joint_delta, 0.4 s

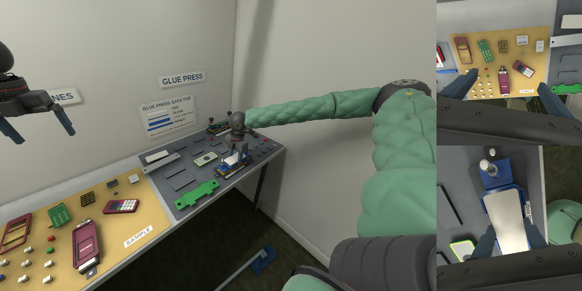R joints 112 63 -123 121 91 -74 128, 643 -337 56, 0 0 -100, -95 -30 0, 50. L joints 109 59 -89 113 106 -101 56, 677 299 322, 0 0 -100, 0 -100 0, 110. Torso joints 579. Base. Camera 143 -34 551, 75 -31 -59, -38 -92 0

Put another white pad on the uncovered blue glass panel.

R498500500499499501500514 B500500500
